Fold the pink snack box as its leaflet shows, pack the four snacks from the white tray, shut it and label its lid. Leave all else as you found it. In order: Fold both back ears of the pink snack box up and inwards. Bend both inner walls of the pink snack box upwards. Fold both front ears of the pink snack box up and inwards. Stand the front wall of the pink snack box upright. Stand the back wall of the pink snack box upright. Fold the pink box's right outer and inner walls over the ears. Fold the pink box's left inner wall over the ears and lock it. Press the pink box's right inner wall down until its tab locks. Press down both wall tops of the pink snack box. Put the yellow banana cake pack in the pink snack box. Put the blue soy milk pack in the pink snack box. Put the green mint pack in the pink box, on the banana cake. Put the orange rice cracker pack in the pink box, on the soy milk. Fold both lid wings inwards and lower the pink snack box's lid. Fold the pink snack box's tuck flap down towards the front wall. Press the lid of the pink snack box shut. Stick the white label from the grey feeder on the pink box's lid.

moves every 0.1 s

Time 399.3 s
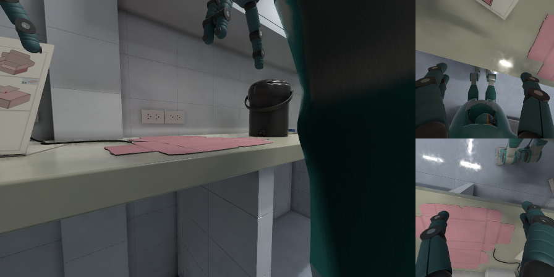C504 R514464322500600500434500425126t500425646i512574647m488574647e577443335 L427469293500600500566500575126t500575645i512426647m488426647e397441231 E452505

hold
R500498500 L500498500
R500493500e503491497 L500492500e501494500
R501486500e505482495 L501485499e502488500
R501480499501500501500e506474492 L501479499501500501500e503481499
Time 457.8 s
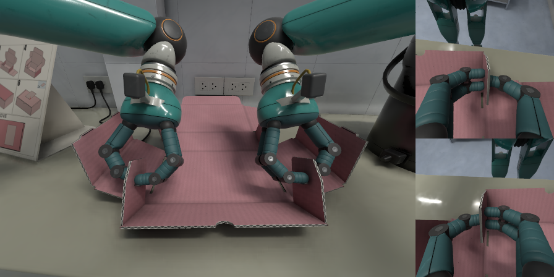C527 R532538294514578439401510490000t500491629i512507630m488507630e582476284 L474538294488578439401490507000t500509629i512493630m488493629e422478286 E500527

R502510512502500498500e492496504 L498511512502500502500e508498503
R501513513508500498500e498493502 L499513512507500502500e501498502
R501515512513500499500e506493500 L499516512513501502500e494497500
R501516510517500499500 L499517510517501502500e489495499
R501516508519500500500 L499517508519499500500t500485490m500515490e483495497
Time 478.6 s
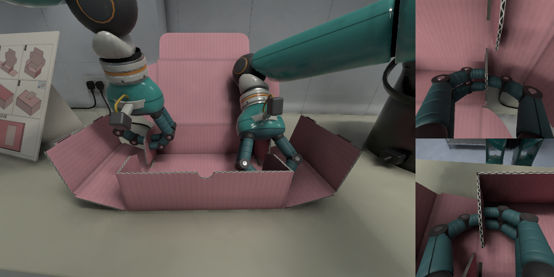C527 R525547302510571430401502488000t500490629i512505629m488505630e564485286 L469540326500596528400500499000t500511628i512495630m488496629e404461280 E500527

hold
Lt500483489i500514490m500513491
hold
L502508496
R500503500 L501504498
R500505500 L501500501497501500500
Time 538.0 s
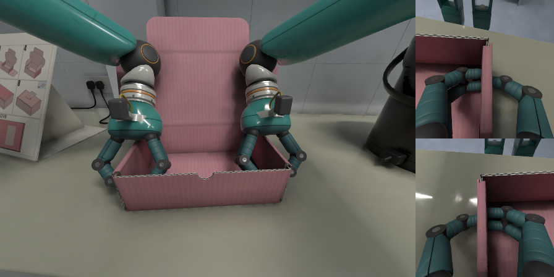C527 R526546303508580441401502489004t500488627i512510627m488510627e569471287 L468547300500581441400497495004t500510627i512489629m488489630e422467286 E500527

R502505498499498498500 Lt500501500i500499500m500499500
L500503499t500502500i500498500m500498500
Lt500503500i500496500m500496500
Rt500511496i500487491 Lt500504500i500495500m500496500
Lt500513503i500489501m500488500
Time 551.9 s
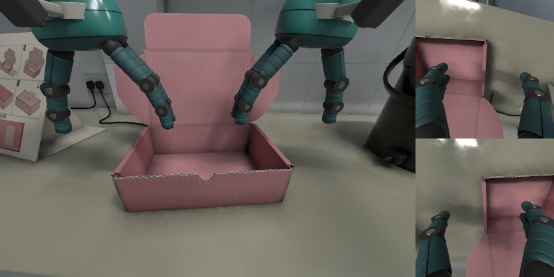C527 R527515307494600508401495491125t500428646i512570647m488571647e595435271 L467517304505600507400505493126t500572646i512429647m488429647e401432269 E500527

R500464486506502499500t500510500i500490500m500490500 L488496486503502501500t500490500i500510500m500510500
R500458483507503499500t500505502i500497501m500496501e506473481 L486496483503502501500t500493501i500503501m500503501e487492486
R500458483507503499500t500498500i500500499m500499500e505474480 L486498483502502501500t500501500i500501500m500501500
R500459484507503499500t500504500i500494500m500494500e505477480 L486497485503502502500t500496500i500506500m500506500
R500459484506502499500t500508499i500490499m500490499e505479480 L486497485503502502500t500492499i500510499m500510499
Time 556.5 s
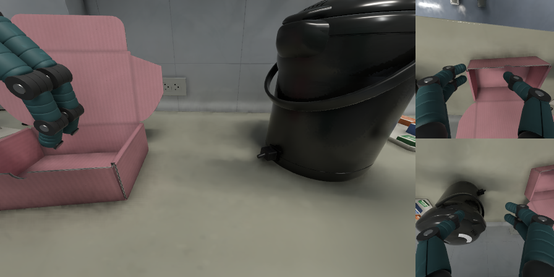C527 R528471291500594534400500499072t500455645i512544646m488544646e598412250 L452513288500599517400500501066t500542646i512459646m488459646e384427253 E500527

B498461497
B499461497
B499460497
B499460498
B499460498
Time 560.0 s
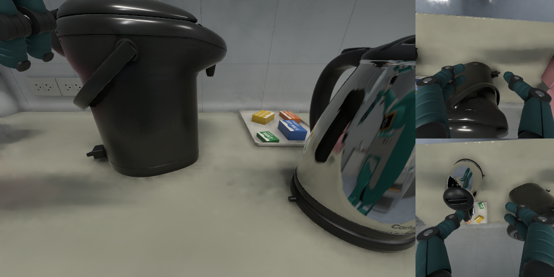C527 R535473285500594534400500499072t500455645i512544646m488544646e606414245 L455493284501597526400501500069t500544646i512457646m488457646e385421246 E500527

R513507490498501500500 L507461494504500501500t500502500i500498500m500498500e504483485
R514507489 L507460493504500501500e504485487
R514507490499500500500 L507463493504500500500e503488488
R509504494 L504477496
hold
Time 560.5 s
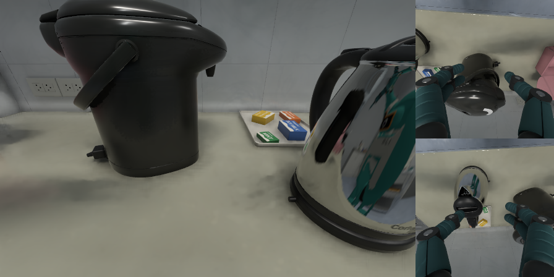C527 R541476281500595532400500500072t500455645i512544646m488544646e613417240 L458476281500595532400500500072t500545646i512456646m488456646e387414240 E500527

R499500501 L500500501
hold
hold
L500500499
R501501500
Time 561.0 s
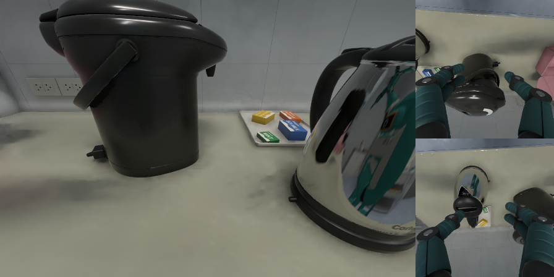C527 R541476281500595532400500500072t500455645i512544646m488544646e613417240 L458476281500595532400500500072t500545646i512456646m488456646e387414240 E500527

hold
R501501501
hold
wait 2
B500499500
B501496500
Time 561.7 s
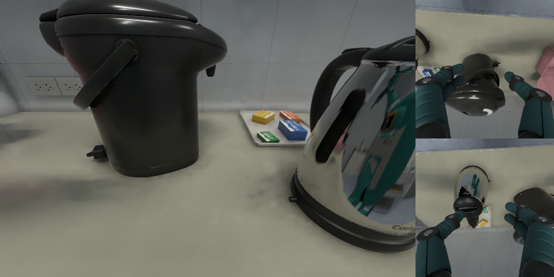C527 R541477281500595532400500500072t500455645i512544646m488544646e613418240 L458476281500595531400500500072t500545646i512456646m488456646e387414240 E500527

B502492500
B503488500
B503484500
B504481500
B505477500
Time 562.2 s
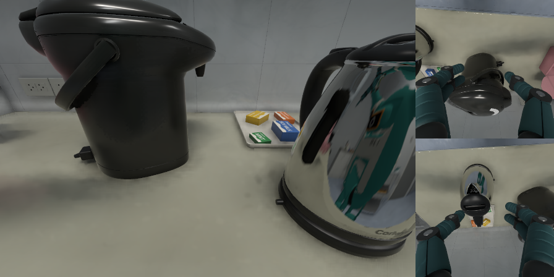C527 R541477281500595532400500500072t500455645i512544646m488544646e613418240 L458476281500595531400500500072t500545646i512456646m488456646e387414240 E500527

B506474499
B507471499
B508469500
B508466500
B508465500
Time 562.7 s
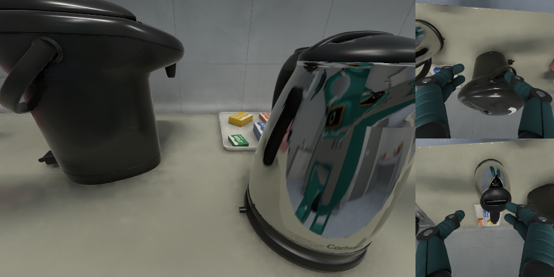C527 R541477281500595532400500500072t500455645i512544646m488544646e615418241 L458476281500595531400500500072t500545646i512456646m488456646e389414240 E500527

B508464499
B509463499
B509462500
B509463500
B508463500
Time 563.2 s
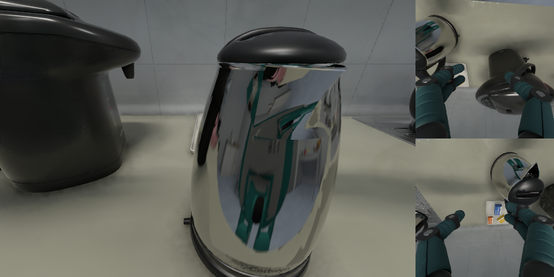C527 R541477281500595532400500500072t500455645i512544646m488544646e613418240 L458476281500595531400500500072t500545646i512456646m488456646e387414240 E500527

B508464499
B508466499
B507469500
B507471500
B506473500
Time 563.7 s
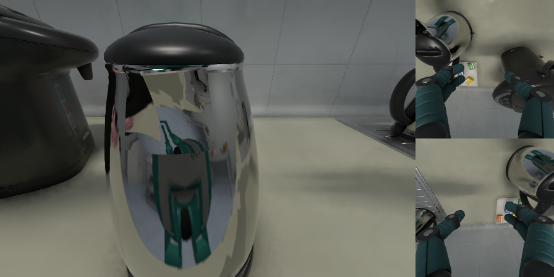C527 R541477281500595532400500500072t500455645i512544646m488544646e613418240 L458476281500595531400500500072t500545646i512456646m488456646e387414240 E500527

B505476500
B505480500
R499500499 B504483500
B503487500
L499500500 B502491500
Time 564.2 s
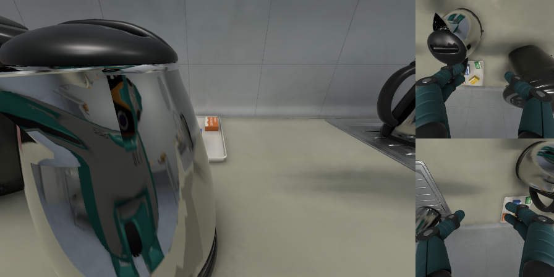C527 R541477281500595532400500500072t500455645i512544646m488544646e613418240 L458476281500595531400500500072t500545646i512456646m488456646e387414240 E500527

hold
hold
hold
hold
hold
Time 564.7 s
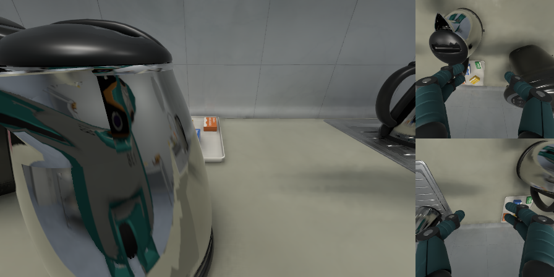C527 R541477281500595532400500500072t500455645i512544646m488544646e613418240 L458476281500595531400500500072t500545646i512456646m488456646e387414240 E500527

hold
L501494520502504501500
L501494542503508501500
L501500552502509501500
L502503553501509502500e512505521
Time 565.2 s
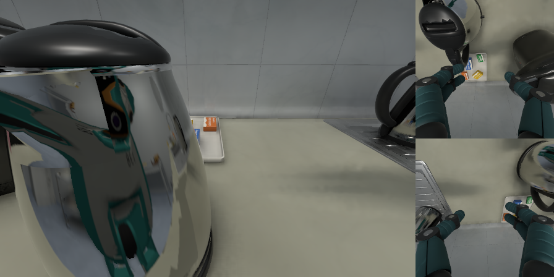C527 R541477281500595532400500500072t500455645i512544646m488544646e613418240 L459475296502594534400499510072t500545646i512456646m488456646e389416246 E500527

L503505552502510502500e514504521
L504507551502510501500e515507523
L505511551502509501500
L505513551503509502500
L506517549503510502500
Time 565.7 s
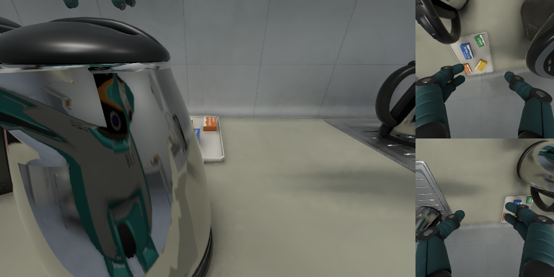C527 R541476281500595532400500500072t500455645i512544646m488544646e613417240 L461479324505593535404495527072t500545646i512456646m488456646e398420259 E500527

L507519548502510501500e519516525
L508522546502509501500e521517525
L510525545502509501500e522520525
L510531542502509501500e522524525
L511532540503509501500e523527523
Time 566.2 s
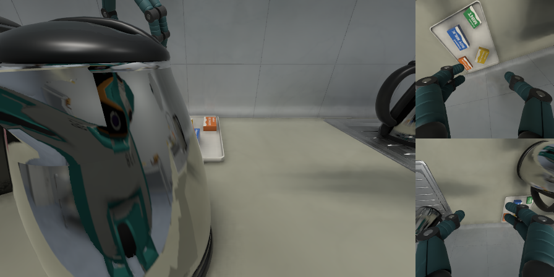C527 R541476281500595532400500500072t500455645i512544646m488544646e613417241 L465492349509593536410492544072t500545646i512456646m488456646e410431273 E500527

L512535536503510502500e523529521
L513538533502510501500e525531520
L513542530502509501500
L514542528503509501500
L514545524502509501500
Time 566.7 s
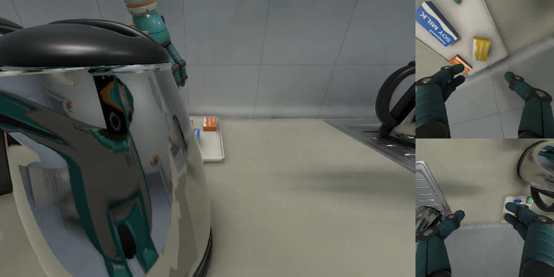C527 R541477281500595532400500500072t500455645i512544646m488544646e613418240 L472513367513592537420487559072t500545646i512456646m488456646e423450284 E500527

L514543520502509501500
L509526512502506501500
L503508504
hold
L500501499
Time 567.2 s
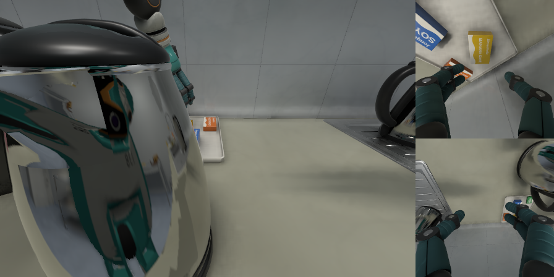C527 R541476281500595532400500500072t500455645i512544646m488544646e613418240 L476525373515591538426485565072t500545646i512456646m488456646e431460287 E500527

L500503499
L498516497499501499500
L497529495498502497500e495514500
L497530496498502498500
L499523499
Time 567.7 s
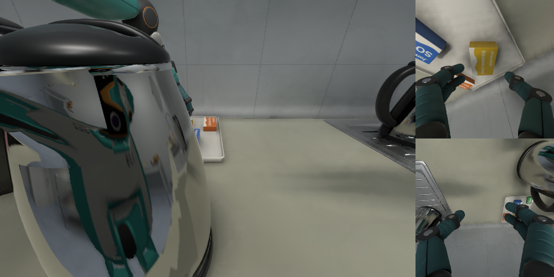C527 R541477281500595532400500500072t500455645i512544646m488544646e613418240 L475535372518592535427488567072t500545646i512456646m488456646e430465287 E500527

L501522500
L501520500
L500512500
hold
L500500500
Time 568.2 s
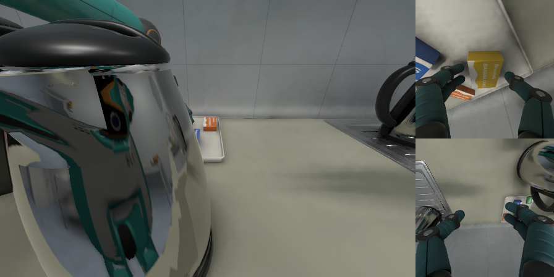C527 R541477281500595532400500500072t500455645i512544646m488544646e613418240 L475543372518592535427488567072t500545646i512456646m488456646e431470287 E500527

hold
hold
L499502499499500498500
L499502498498500497500t500496500i500504500m500504500
L498502499498500498500t500488500i500512500m500512500
Li500512500m500512500
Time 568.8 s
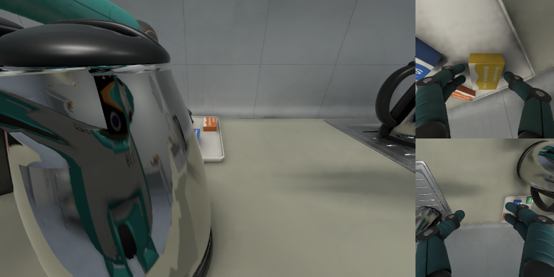C527 R541477281500595532400500500072t500455645i512544646m488544646e613418240 L475544371520592533427492567065t500541646i512459646m488459646e430472287 E500527

Lt500488500i500512500m500512500
Lt500499500i500501500m500501500
Lt500495499i500503500m500503500
Lt500490498i500507499m500506499
Lt500486496i500510498m500510498
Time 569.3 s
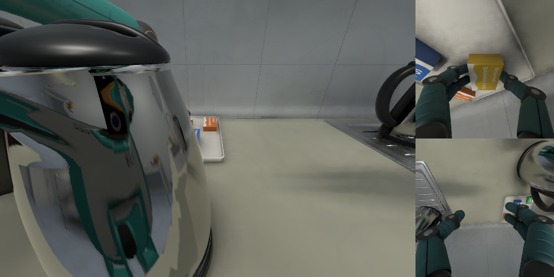C527 R541477281500595532400500500072t500455645i512544646m488544646e613418240 L475544371520592533427492567049t500533646i512467647m488467647e430472287 E500527

Li500510498
Lt500487497i500512498m500511498
hold
hold
L500489500
L500478500
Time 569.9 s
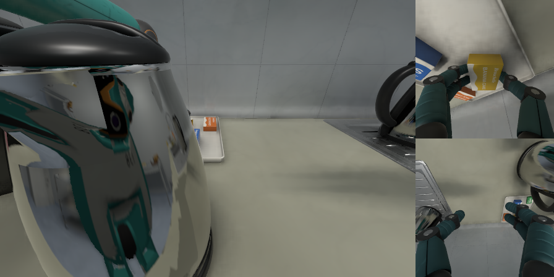C527 R541477281500595532400500500072t500455645i512544646m488544646e613418240 L475542371520592533427492567047t500532645i512468646m488468646e430471287 E500527

L500473500
R499499502 L500473499e497481499
R496499515500500501500 L498464498499496500500
R493503531 L497454496499493500500
R490509539499501501500 L495451492499491499500
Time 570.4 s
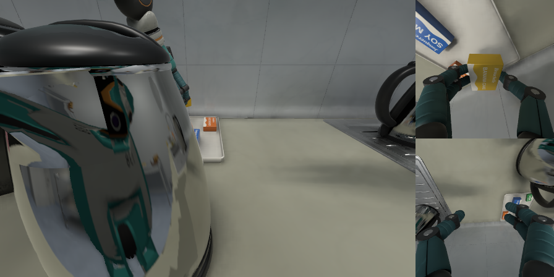C527 R540476286499595532400499500072t500455645i512544646m488544646e611418244 L474526370519592534424492564047t500532645i512468646m488468646e426458286 E500527

R489511540498501502500 L493452487498491499500e485465492
R488512538498500502500e483504523 L492453482498491500500e484464489
R487513537499500502500t500501500i500499500e481504523 L491455478499491500500e482465486
R485515536499500502500e479506524 L490458473499492499500e479467483
R483516535499500502500 L490462469498492499500
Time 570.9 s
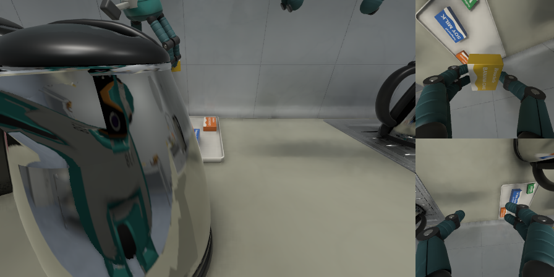C527 R532484309496596528400495501071t500455645i512544646m488544646e601421258 L469498359514593535413495550047t500532645i512468646m488468646e416439279 E500527

R482518534499501501500 L490466466498491500500
R481518532498501501500t500501500i500499500m500499500 L491467463498491500500
R480519530498500502500 L492471459498491499500
R478521529499500502500 L493474457499491499500e480476475
R477522527499501502500 L494479455499492500500e482478474
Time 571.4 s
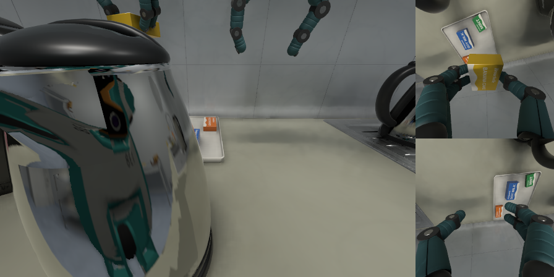C527 R520494326493597523400492502070t500456645i512543647m488543646e587428272 L464481338509593535406497534047t500532645i512468646m488468646e404425266 E500527

R476523524499501502500 L495482453498492500500e483482475
R474524522499500502500 L495485452498491500500e484485476
R473525520499500502500 L496487451498491499500e485487476
R473526518499500501500 L498490451498491499500e486489477
R472527515498501501500t500501500i500499500m500499500 L499493450498491500500e489490479
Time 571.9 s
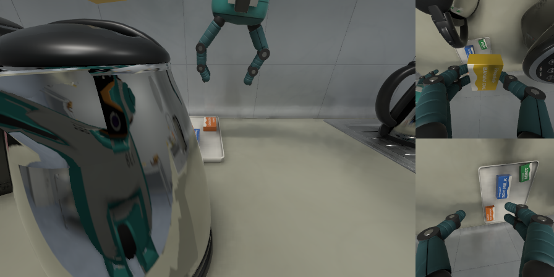C527 R506508338490598520401489503070t500456645i512543647m488543646e571439281 L462473311505594535402498518047t500532645i512468646m488468646e395417253 E500527

R471527513498501502500 L500495450498492500500e490491480
R471527511499500502500 L500497449498492499500e492491480
R470527509499500502500 L501499449498491499500e493490481
R472526507499500502500 L501500453498492500500
R483514504 L501499471499495500500
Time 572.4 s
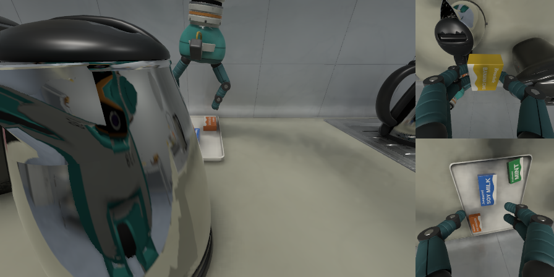C527 R489522343487598516401486504069t500457645i512542647m488543646e554452286 L462472284500594533400500502047t500532645i512468646m488468646e390411242 E500527

R495506501
hold
hold
L500500500499500500500
hold
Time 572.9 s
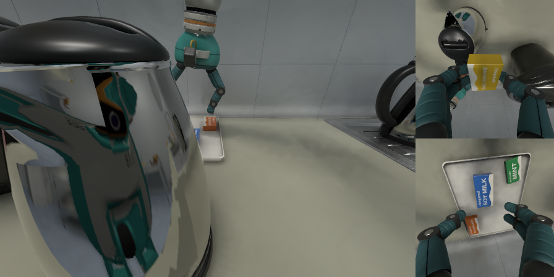C527 R488523344487598516401486504069t500457645i512542647m488543646e552453286 L462472281500595532400500500047t500532645i512468646m488468646e390411241 E500527

R497512500499500499500
R493533500498498497500e481521500
R493542499498498497500e479526500 L500500501
R496532500e488519499
R500524500
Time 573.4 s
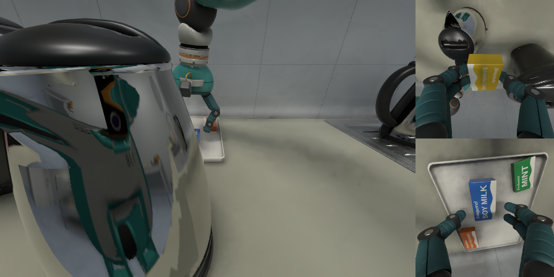C527 R486538343490599513401489503069t500457645i512542647m488543646e546463286 L462472281500595532400500500047t500532645i512468646m488468646e391411241 E500527

R501521500
R500517500
hold
R500501501
hold
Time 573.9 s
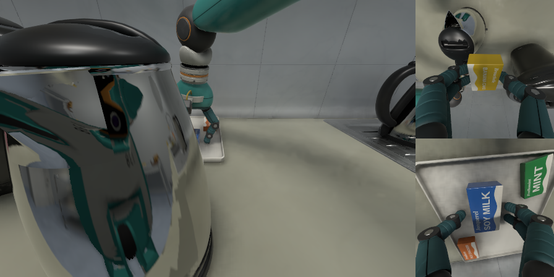C527 R486545344490598514401489503069t500457645i512542647m488543646e545467286 L462472281500595532400500500047t500532645i512468646m488468646e390411241 E500527

hold
Rt500509500i500492500m500491500
Rt500512500i500488500m500488500
Rt500512500i500488500m500488500
Rt500512500i500488500m500488500
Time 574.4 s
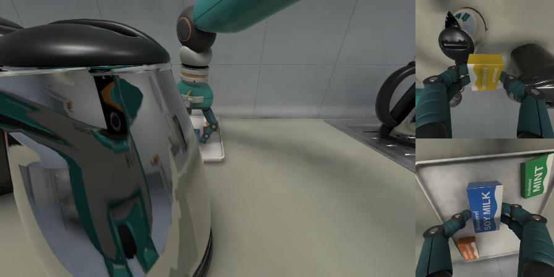C527 R486545344489598514401489503047t500468645i512532647m488532647e545467286 L462472281500595532400500500047t500532645i512468646m488468646e390411241 E500527

Rt500501500i500499500m500499500
Rt500505499i500497499m500497499
Rt500510497i500493498m500493498
Rt500513497i500490498m500490498
Rt500512497
Rt500513497i500489498m500489498
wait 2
R501488500
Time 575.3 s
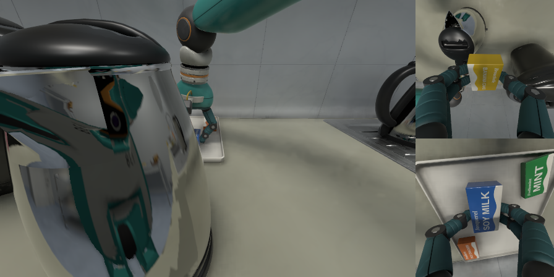C527 R486545344489598514401489503042t500470645i512530646m488530646e545467286 L462472281500595532400500500047t500532645i512468646m488468646e390411241 E500527

R502476501
R502470502
R503469502
R512464502501499499500e512475499
R521458500502499499500e522467498
